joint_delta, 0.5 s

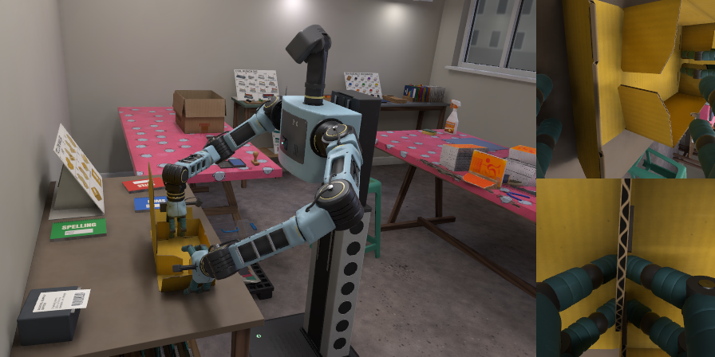R joints 47 24 -63 85 51 -91 -39, 481 -102 20, 0 0 -100, 1 100 0, 0, tips 19 -9 128, 19 4 127, -19 5 127, -19 -8 128. L joints 62 63 -95 84 -30 45 -111, 489 208 66, 17 -81 -56, -5 -57 82, 102, tips 19 59 131, 19 -59 131, -19 -58 131, -19 59 131. Torso joints 692. Base. Camera 703 1252 729, -36 -87 -34, -93 36 6

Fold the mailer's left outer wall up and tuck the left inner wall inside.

R498504501507501499501500t500520489i500472479m500471479r500532477 L500502500503499499500499i500500500m500500500r500500500 B500500500
